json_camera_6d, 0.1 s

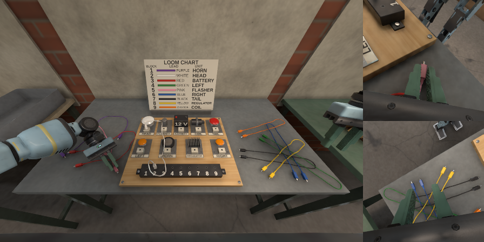R 466 71 369, -8 88 47, -96 -20 21, 30. L -299 201 535, 55 84 3, -72 49 -49, 11. Base. Head 0 45. Camera 543, 0 -71 -70
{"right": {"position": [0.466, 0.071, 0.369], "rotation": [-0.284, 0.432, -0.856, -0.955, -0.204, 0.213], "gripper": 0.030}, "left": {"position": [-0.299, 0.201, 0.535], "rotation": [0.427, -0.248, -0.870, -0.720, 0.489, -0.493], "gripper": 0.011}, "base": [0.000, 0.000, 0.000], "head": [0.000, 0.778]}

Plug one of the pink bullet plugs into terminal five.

{"right": {"position": [0.466, 0.071, 0.369], "rotation": [-0.284, 0.432, -0.856, -0.955, -0.205, 0.213], "gripper": 0.030}, "left": {"position": [-0.302, 0.215, 0.519], "rotation": [0.382, -0.220, -0.897, -0.783, 0.438, -0.441], "gripper": 0.000}, "base": [0.000, 0.000, 0.000], "head": [0.000, 0.778]}
